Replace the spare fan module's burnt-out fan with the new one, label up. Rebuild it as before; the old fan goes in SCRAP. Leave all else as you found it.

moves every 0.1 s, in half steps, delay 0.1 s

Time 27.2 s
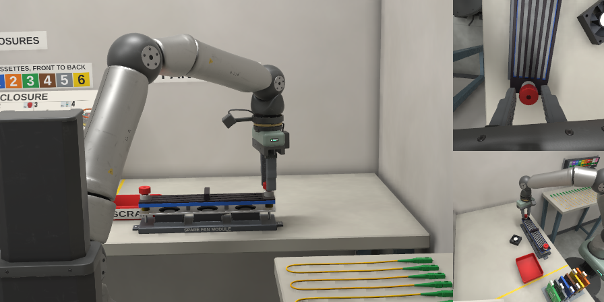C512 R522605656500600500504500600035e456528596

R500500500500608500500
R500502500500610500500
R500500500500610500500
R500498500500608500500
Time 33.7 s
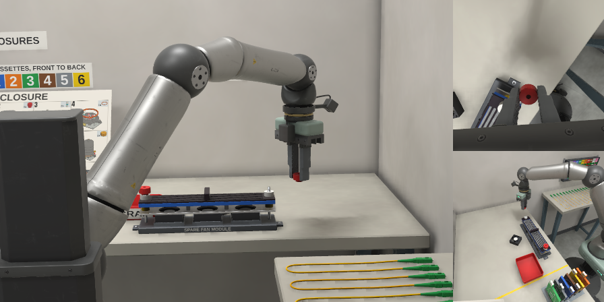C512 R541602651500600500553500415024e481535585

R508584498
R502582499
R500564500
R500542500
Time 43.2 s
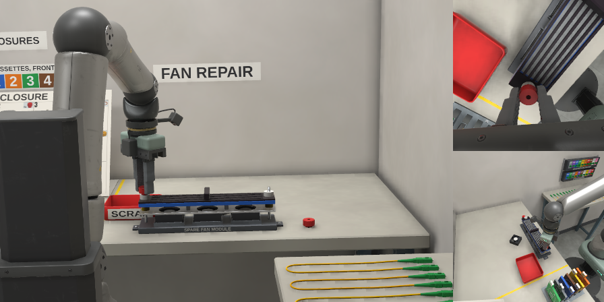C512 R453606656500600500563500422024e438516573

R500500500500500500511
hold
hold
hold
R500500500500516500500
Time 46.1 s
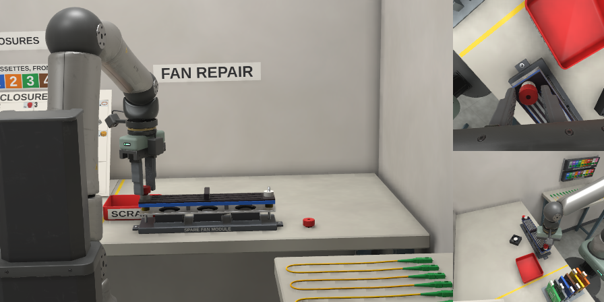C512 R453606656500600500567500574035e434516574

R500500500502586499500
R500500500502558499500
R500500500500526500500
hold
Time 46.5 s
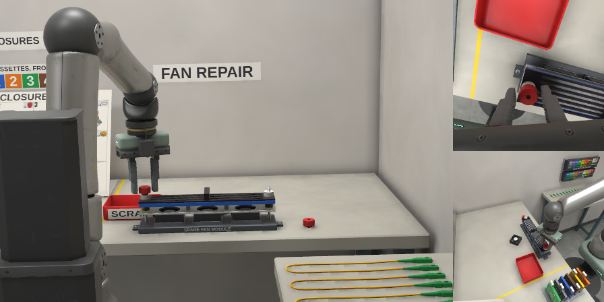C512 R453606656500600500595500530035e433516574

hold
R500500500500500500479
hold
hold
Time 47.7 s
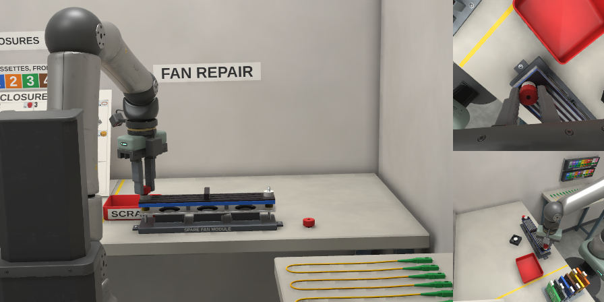C512 R453606656500600500555500584025e434516574

R500500500500390500500
R500500500500392500500
R500500500500390500500
R500500500500390500500
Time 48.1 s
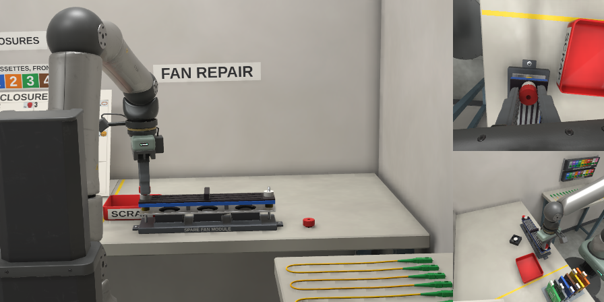C512 R453606656500600500465500594025e435516573

R500500500500392500500
R500500500500392500500
R500500500500390500500
R500500500500390500500
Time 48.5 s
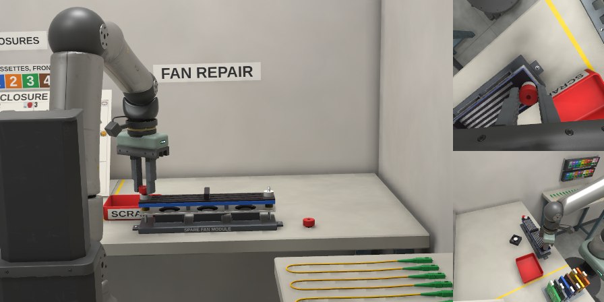C512 R453606656500600500412500547025e435516573

R500500500500392500500
R500500500500390500500
R500500500500390500500
R500500500500392500500
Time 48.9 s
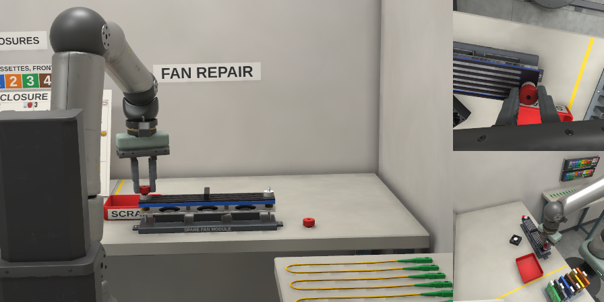C512 R453606656500600500410500456025e436516573

R500500500500392500500
R500500500500390500500
R500500500500390500500
R500500500500390500500
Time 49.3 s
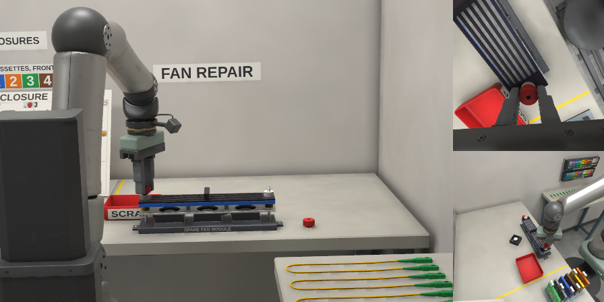C512 R453606656500600500472500404025e437516573

R500500500500392500500
R500500500500400500500
R500500500500414500500
R500500500500442500500
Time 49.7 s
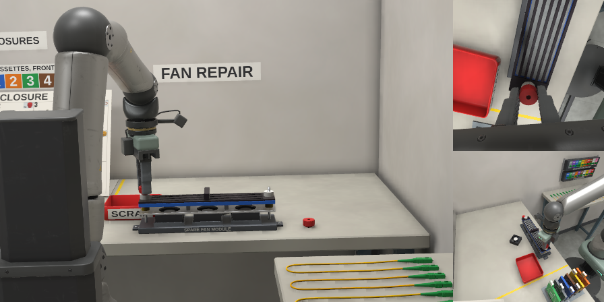C512 R453606656500600500547500412025e438516573

R500500500500474500500
hold
hold
R500500500500500500510
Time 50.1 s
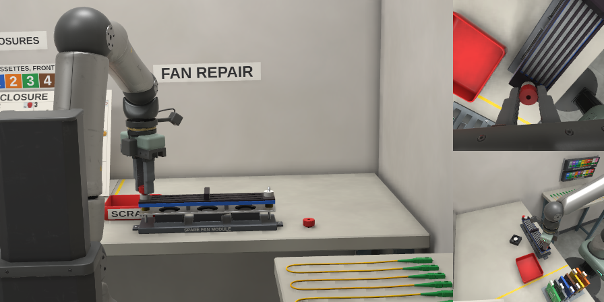C512 R453606656500600500563500422025e438516573

hold
hold
hold
R500500500500506500500
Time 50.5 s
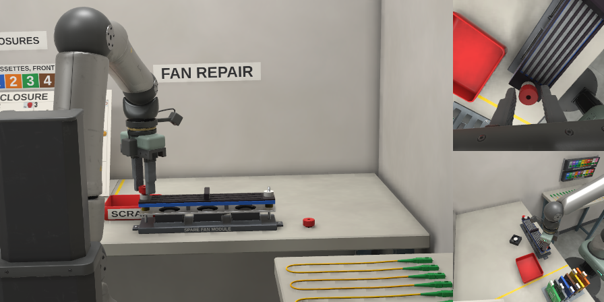C512 R453606656500600500563500422035e438516573

R500500500500530500500
R500500500500560500500
R500500500500584500500
R500500500500600500500
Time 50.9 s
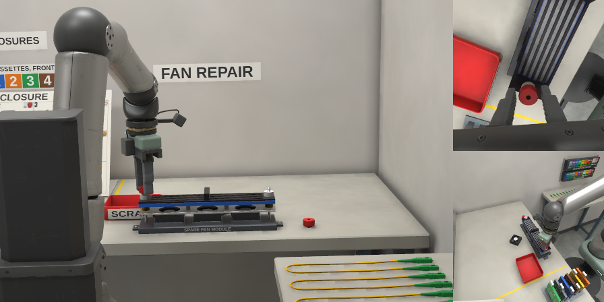C512 R453606656500600500535500406035e438516573

R500500500500608500500
R500500500500610500500
R500500500500610500500
R500500500500608500500
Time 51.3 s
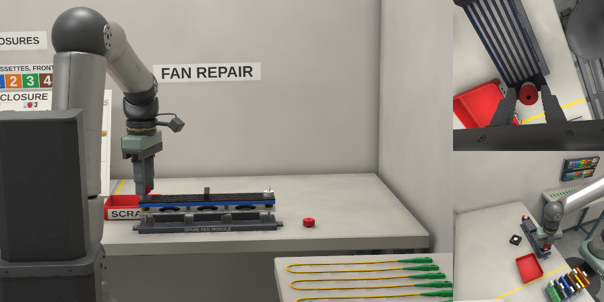C512 R453606656500600500447500415035e437516573

R500500500500608500500
R500500500500610500500
R500500500500610500500
R500500500500608500500
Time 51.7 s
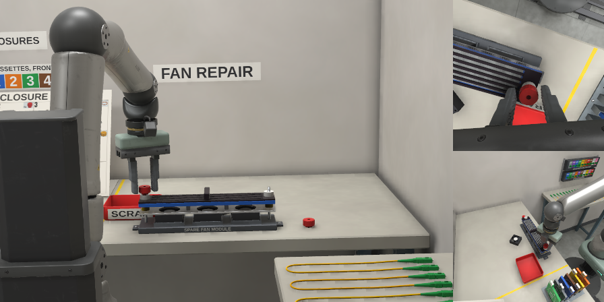C512 R453606656500600500402500482035e436516573

R500500500500608500500
R500500500500610500500
R500500500500610500500
R500500500501610502500
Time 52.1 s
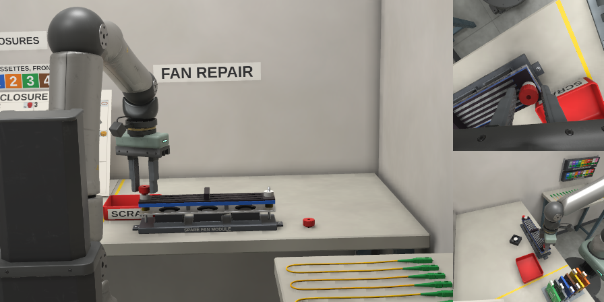C512 R453606656501600500420500561035e435516573

R500500500501608502500
R500500500500608500500
R500500500500608500500
R500500500500610500500
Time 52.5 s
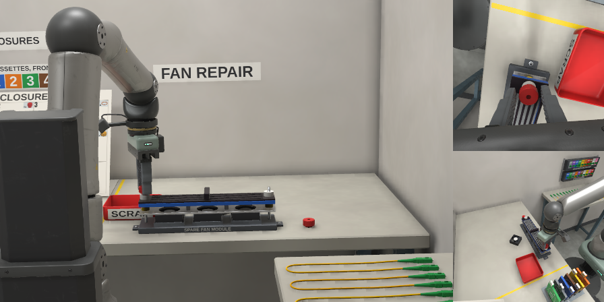C512 R453606656500600500480500598035e434516573

R500500500500610500500
R500500500500608500500
R500500500500610500500
R500500500500606500500
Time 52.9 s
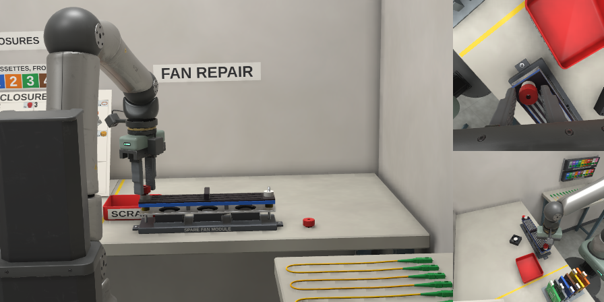C512 R453605656500600500559500580035e434516574

R500500500500592500500
R500500500500574500500
R500500500500542500500
R500500500500514500500
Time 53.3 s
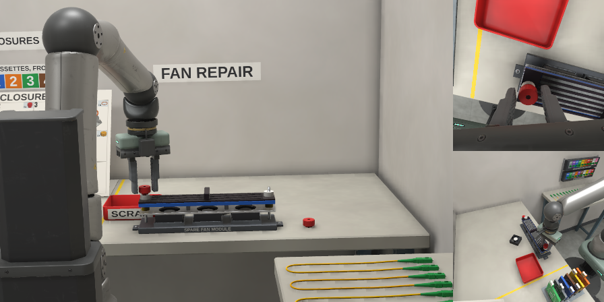C512 R453606656500600500595500530035e433516574

hold
R500500500500500500479
hold
hold
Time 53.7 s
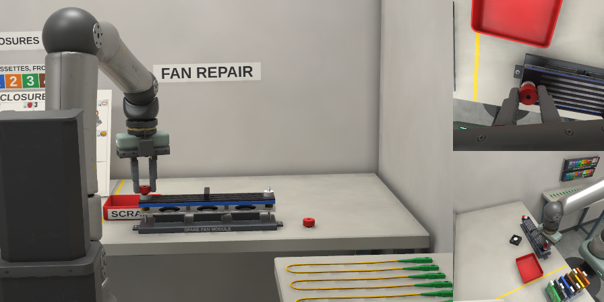C512 R453606656500600500596500527025e433516574

hold
R500500500500494500500
R500500500500470500500
R500500500500440500500
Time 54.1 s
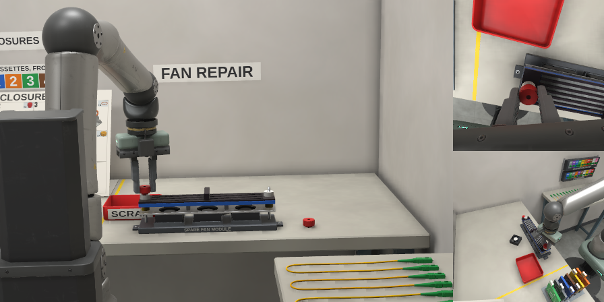C512 R453606656500600500595500532025e433516574

R500500500500416500500
R500500500500400500500
R500500500500392500500
R500500500500390500500
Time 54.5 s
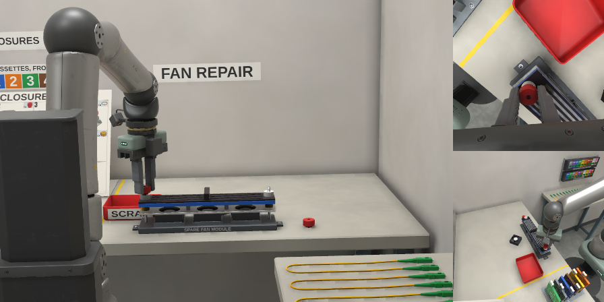C512 R453606656500600500555500584025e433516574

R500500500500390500500
R500500500500390500500
R500500500500392500500
R500500500500390500500
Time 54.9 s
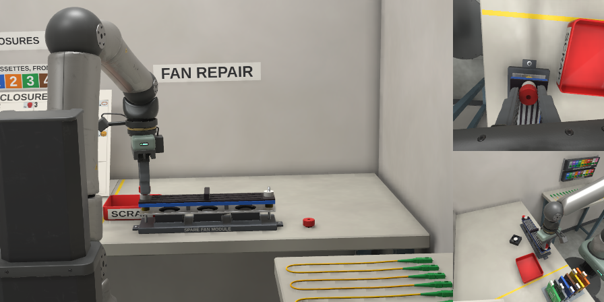C512 R453605656500600500465500594025e434516574

R500500500500390500500
R500500500500390500500
R500500500500390500500
R500500500500392500500
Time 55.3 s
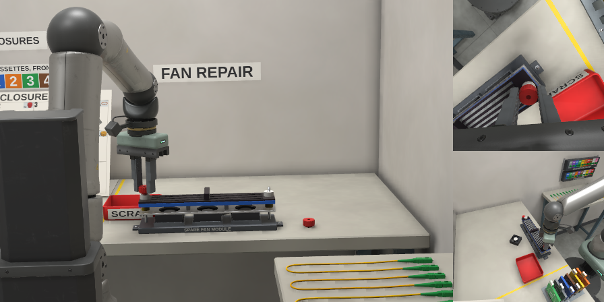C512 R453605656500600500411500546025e435516573

R500500500500392500500
R500500500500390500500
R500500500500390500500
R500500500500392500500
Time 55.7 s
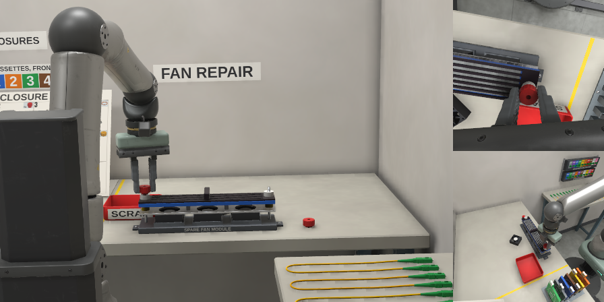C512 R453605656500600500406500466025e436516573

R500500500500392500500
R500500500500390500500
R500500500500390500500
R500500500500392500500
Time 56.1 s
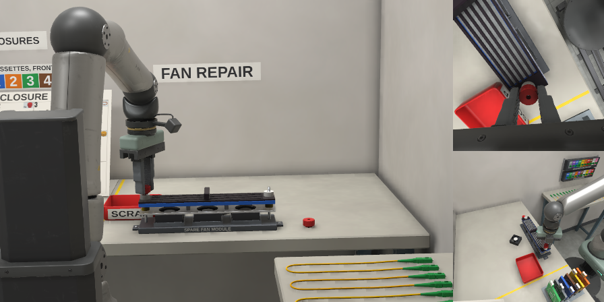C512 R453605656500600500471500404025e437516573

R500500500500390500500
R500500500500392500500e513500499
R500500500500406500500
R500500500500426500500
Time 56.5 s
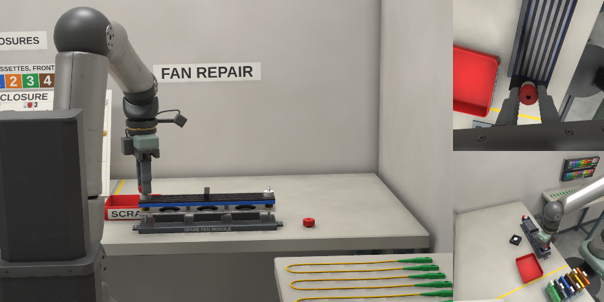C512 R453605656500600500540500408025e438516573

R500500500500458500500
R500500500500486500500
hold
hold
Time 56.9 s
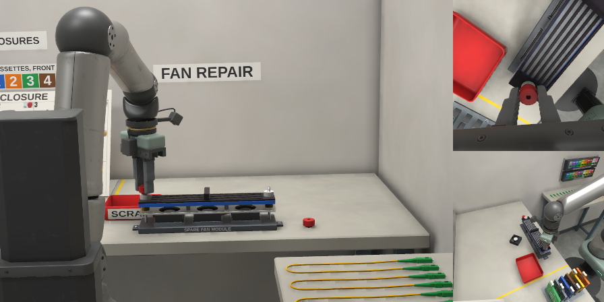C512 R453605656500600500563500422025e439516573

R500500500500500500510
hold
hold
hold
R500500500500516500500
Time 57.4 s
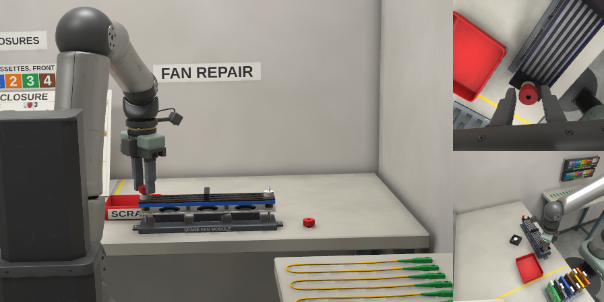C512 R453605656500600500563500422035e439516573

R500500500500546500500
R500500500500574500500
R500500500500594500500
R500500500500606500500
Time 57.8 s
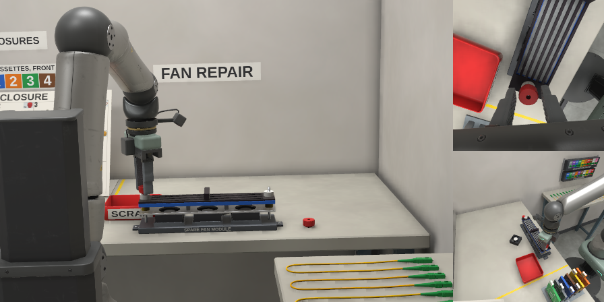C512 R453605656500600500535500406035e438516573

R500500500500608500500
R500500500500608500500
R500500500500610500500
R500500500500610500500
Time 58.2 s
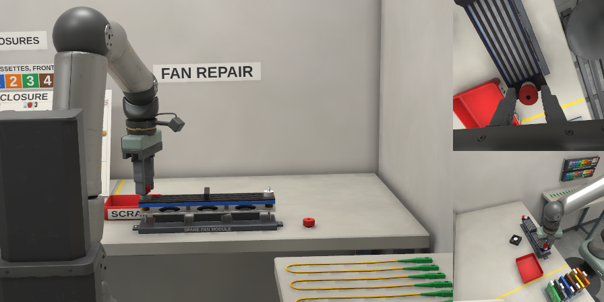C512 R453605656500600500457500410035e437516573

R500500500500610500500
R500500500500608500500
R500500500500608500500
R500500500500610500500
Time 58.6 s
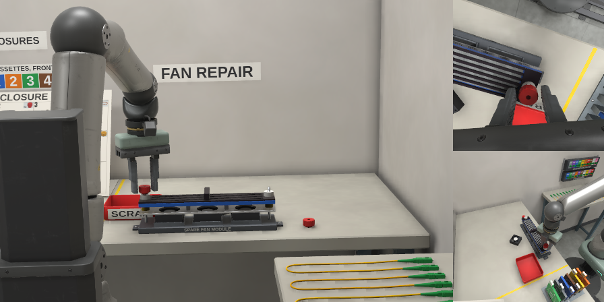C512 R453605656500600500404500472035e436516573

R500500500500610500500
R500500500501608502500
R500500500501608502500
R500500500500610500500
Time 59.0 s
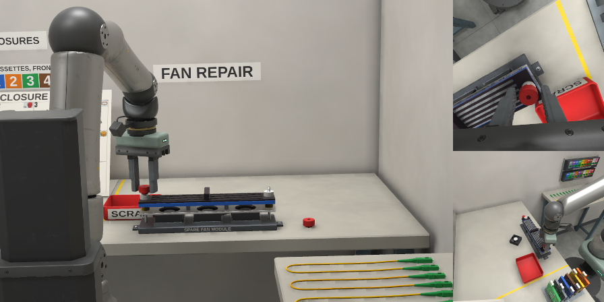C512 R453605656500600500420500560035e435516573

R500500500500610500500
R500500500500610500500
R500500500500608500500
R500500500500608500500
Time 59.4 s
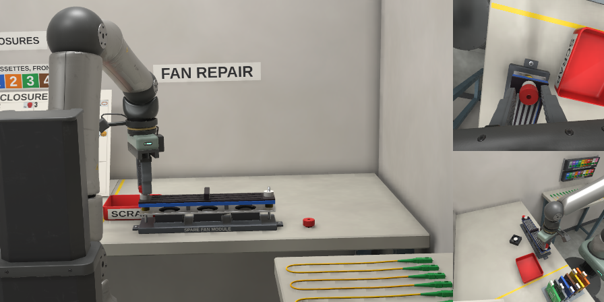C512 R453605656500600500491500600035e435516573

R500500500500610500500
R500500500500610500500
R500500500500608500500
R500500500500600500500
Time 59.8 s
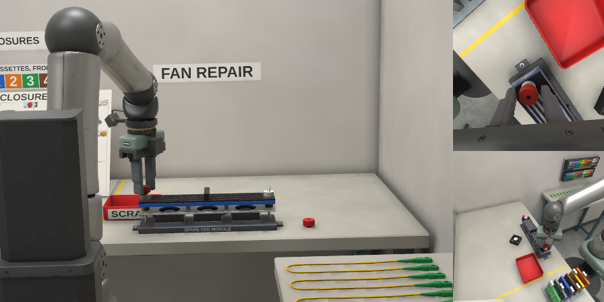C512 R453605656500600500568500574035e434516574

R500500500500586500500
R500500500500558500500
R500500500500526500500
hold
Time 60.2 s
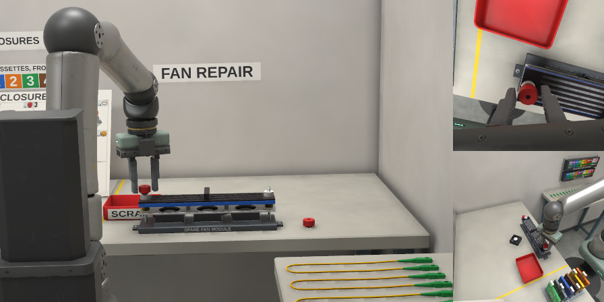C512 R453605656500600500595500530035e433516574

hold
R500500500500500500479
hold
hold
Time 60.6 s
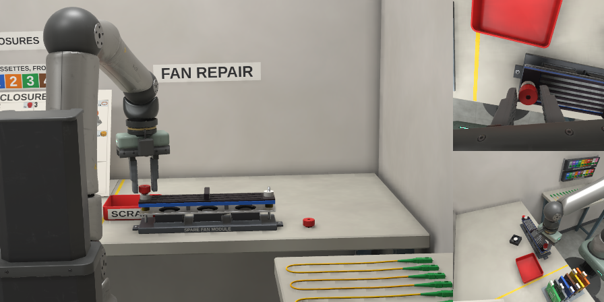C512 R453605656500600500596500527025e433516574

hold
R500500500500484500500
R500500500500454500500
R500500500500426500500
